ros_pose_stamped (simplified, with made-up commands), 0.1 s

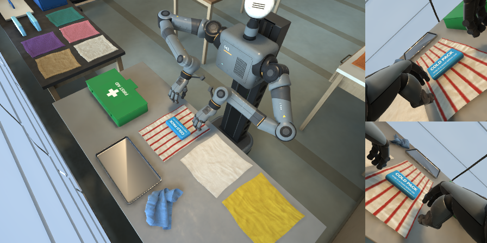R 420 -108 112, 0 0 -100, 100 7 0, 32, tips 17 23 124, 26 70 125, 6 71 125, -15 72 121. L 427 89 88, 1 -1 -100, -100 8 -1, 32, tips 17 -22 123, 26 -71 125, 6 -71 124, -15 -72 121. Base. Camera 1004 603 1106, -40 -46 -80, -78 63 3
right_pose: {position: {x: 0.4201, y: -0.1080, z: 0.1116}, orientation: {x: 0.683, y: 0.731, z: 0.002, w: 0.001}}
right_gripper: {position: 0.0316}
right_thumb: {thumb_x: 0.0172, thumb_y: 0.0227, thumb_z: 0.1236}
right_index: {index_x: 0.0257, index_y: 0.0704, index_z: 0.1246}
right_middle: {middle_x: 0.0056, middle_y: 0.0713, middle_z: 0.1245}
right_ring: {ring_x: -0.0148, ring_y: 0.0717, ring_z: 0.1212}
left_pose: {position: {x: 0.4275, y: 0.0891, z: 0.0879}, orientation: {x: 0.678, y: -0.735, z: 0.006, w: 0.001}}
left_gripper: {position: 0.0324}
left_thumb: {thumb_x: 0.0169, thumb_y: -0.0224, thumb_z: 0.1234}
left_index: {index_x: 0.0258, index_y: -0.0715, index_z: 0.1247}
left_middle: {middle_x: 0.0056, middle_y: -0.0711, middle_z: 0.1245}
left_ring: {ring_x: -0.0148, ring_y: -0.0719, ring_z: 0.1212}
base: {forward: 0.0000, left: 0.0000, turn_left: 0.000}

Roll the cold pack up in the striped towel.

right_pose: {position: {x: 0.4104, y: -0.1009, z: 0.0831}, orientation: {x: 0.683, y: 0.731, z: 0.002, w: 0.001}}
right_gripper: {position: 0.0331}
right_thumb: {thumb_x: 0.0171, thumb_y: 0.0216, thumb_z: 0.1238}
right_index: {index_x: 0.0257, index_y: 0.0710, index_z: 0.1247}
right_middle: {middle_x: 0.0056, middle_y: 0.0705, middle_z: 0.1242}
right_ring: {ring_x: -0.0152, ring_y: 0.0716, ring_z: 0.1212}
left_pose: {position: {x: 0.4139, y: 0.0919, z: 0.0722}, orientation: {x: 0.676, y: -0.737, z: 0.006, w: 0.001}}
left_gripper: {position: 0.0328}
left_thumb: {thumb_x: 0.0169, thumb_y: -0.0216, thumb_z: 0.1236}
left_index: {index_x: 0.0257, index_y: -0.0718, index_z: 0.1248}
left_middle: {middle_x: 0.0056, middle_y: -0.0706, middle_z: 0.1243}
left_ring: {ring_x: -0.0153, ring_y: -0.0718, ring_z: 0.1212}
base: {forward: 0.0001, left: 0.0000, turn_left: 0.000}
